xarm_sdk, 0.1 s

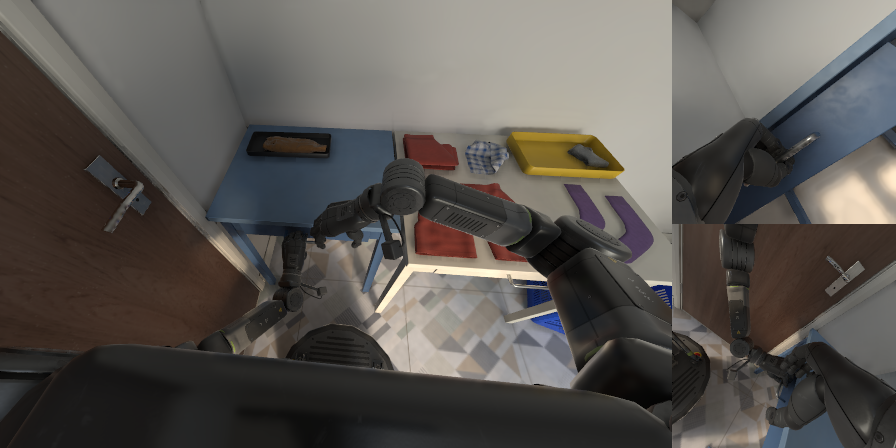R 330 24 903, 6 0 -100, -4 100 -1, 60, tips 15 9 124, 21 84 126, 4 84 125, -13 85 122, -28 87 109. L 465 155 685, 89 1 -45, -45 1 -89, 0, tips 14 -42 124, 21 -47 125, 4 -44 122, -12 -43 120, -27 -47 109. Base. Head 5 55. Camera 80 7 1373, 54 5 -84, 9 -100 0
right.set_servo_cartesian([329.6, 24.2, 903.2, -179.7, 3.2, -177.8])
right.set_gripper_position(533)
right.move_thumb(14.9, 9.0, 124.5)
right.move_index(20.9, 84.2, 125.5)
right.move_middle(4.1, 84.2, 125.1)
right.move_ring(-12.5, 84.9, 121.8)
right.move_little(-27.6, 87.1, 109.4)
left.set_servo_cartesian([464.8, 155.3, 685.3, -117.0, 0.8, -89.7])
left.set_gripper_position(0)
left.move_thumb(13.9, -42.0, 123.6)
left.move_index(21.1, -47.0, 124.6)
left.move_middle(4.1, -44.0, 122.2)
left.move_ring(-11.5, -42.5, 119.8)
left.move_little(-27.0, -47.3, 108.9)
base.move(0.0, 0.0, 0.0)
head.move(5.0, 54.9)

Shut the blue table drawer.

right.set_servo_cartesian([329.7, 24.1, 903.2, -179.6, 3.2, -177.8])
right.set_gripper_position(532)
right.move_index(20.9, 83.8, 125.5)
right.move_middle(4.2, 84.4, 125.2)
right.move_ring(-12.5, 85.1, 121.8)
right.move_little(-27.7, 86.4, 109.3)
left.set_servo_cartesian([475.7, 155.4, 690.8, -116.8, 0.6, -89.6])
left.move_thumb(19.9, -76.9, 104.7)
left.move_index(18.7, -29.9, 116.1)
left.move_middle(4.8, -40.1, 120.1)
left.move_ring(-11.5, -42.4, 119.7)
left.move_little(-27.1, -48.1, 108.9)
base.move(-0.1, 0.0, 0.0)
